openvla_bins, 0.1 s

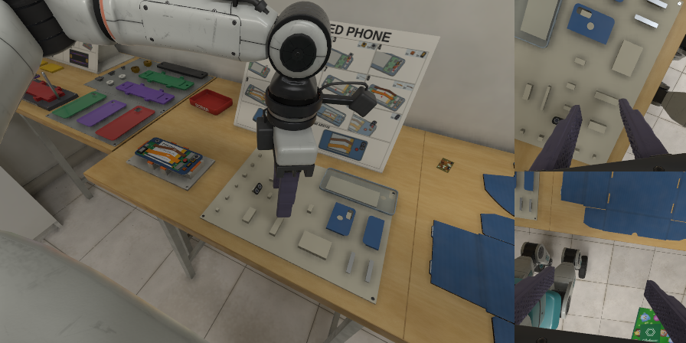R 367 89 36, 0 70 72, 88 34 -33, 128. L 44 44 446, 0 70 72, 4 72 -70, 53. Base. Head 28 46. Camera 1287, 0 -70 -72

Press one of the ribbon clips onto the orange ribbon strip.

128 128 128 128 128 128 255 144 136 120 129 137 139 107 128 128 128 128 128
